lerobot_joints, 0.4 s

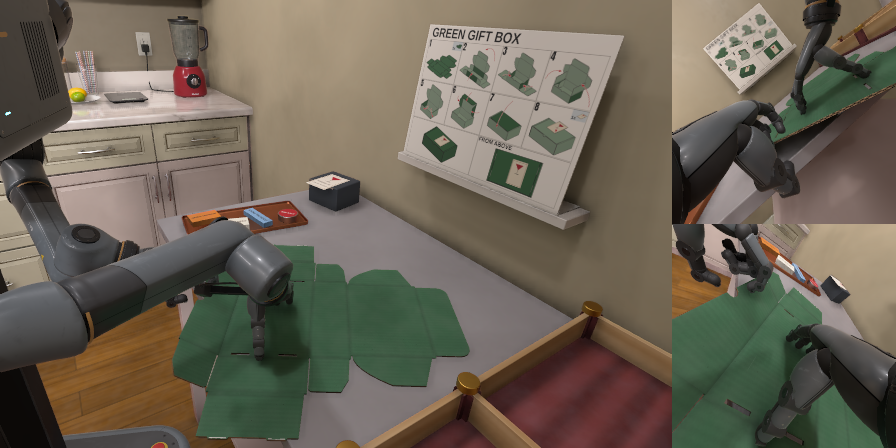R joints 16 39 -46 104 61 -55 -40, 448 -71 12, 0 1 -100, 17 99 1, 96, tips 16 -25 116, 30 118 116, 6 120 117, -19 120 113. L joints -28 16 -57 97 -88 -59 102, 319 29 25, 47 9 -88, -86 -16 -48, 27, tips 17 -16 108, 27 -77 109, 6 -44 75, -13 -40 67. Torso joints 760. Base. Camera 455 -684 529, 17 88 -45, 99 -16 4
{"right_j1.pos": 15.6, "right_j2.pos": 38.6, "right_j3.pos": -46.4, "right_j4.pos": 103.8, "right_j5.pos": 60.5, "right_j6.pos": -54.6, "right_j7.pos": -39.8, "right_grip.pos": 100, "right_thumb_x.pos": 16.5, "right_thumb_y.pos": -25.3, "right_thumb_z.pos": 116.2, "right_index_x.pos": 30.4, "right_index_y.pos": 118.1, "right_index_z.pos": 115.8, "right_middle_x.pos": 5.6, "right_middle_y.pos": 120.0, "right_middle_z.pos": 116.9, "right_ring_x.pos": -19.3, "right_ring_y.pos": 120.1, "right_ring_z.pos": 113.3, "left_j1.pos": -28.4, "left_j2.pos": 16.2, "left_j3.pos": -57.0, "left_j4.pos": 96.9, "left_j5.pos": -88.0, "left_j6.pos": -59.3, "left_j7.pos": 102.1, "left_grip.pos": 28, "left_thumb_x.pos": 17.4, "left_thumb_y.pos": -16.3, "left_thumb_z.pos": 107.9, "left_index_x.pos": 26.7, "left_index_y.pos": -76.9, "left_index_z.pos": 109.0, "left_middle_x.pos": 5.6, "left_middle_y.pos": -43.5, "left_middle_z.pos": 75.2, "left_ring_x.pos": -13.1, "left_ring_y.pos": -40.3, "left_ring_z.pos": 66.7, "t1.pos": 760.1, "forward.pos": 0.0, "left.pos": 0.0, "turn_left.pos": 0.0}

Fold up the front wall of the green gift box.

{"right_j1.pos": 17.6, "right_j2.pos": 35.6, "right_j3.pos": -47.5, "right_j4.pos": 101.1, "right_j5.pos": 55.7, "right_j6.pos": -55.3, "right_j7.pos": -33.7, "right_grip.pos": 99, "right_thumb_x.pos": 16.7, "right_thumb_y.pos": -26.9, "right_thumb_z.pos": 115.3, "right_index_x.pos": 30.4, "right_index_y.pos": 119.1, "right_index_z.pos": 115.8, "right_middle_x.pos": 5.6, "right_middle_y.pos": 120.0, "right_middle_z.pos": 117.0, "right_ring_x.pos": -19.7, "right_ring_y.pos": 120.0, "right_ring_z.pos": 113.3, "left_j1.pos": -25.6, "left_j2.pos": 14.6, "left_j3.pos": -54.8, "left_j4.pos": 95.4, "left_j5.pos": -85.4, "left_j6.pos": -57.4, "left_j7.pos": 100.3, "left_grip.pos": 28, "left_thumb_x.pos": 18.2, "left_thumb_y.pos": -16.5, "left_thumb_z.pos": 107.9, "left_index_x.pos": 26.5, "left_index_y.pos": -76.7, "left_index_z.pos": 109.0, "left_middle_x.pos": 5.6, "left_middle_y.pos": -44.0, "left_middle_z.pos": 75.0, "left_ring_x.pos": -13.1, "left_ring_y.pos": -40.3, "left_ring_z.pos": 67.0, "t1.pos": 760.4, "forward.pos": 0.0, "left.pos": 0.0, "turn_left.pos": 0.0}
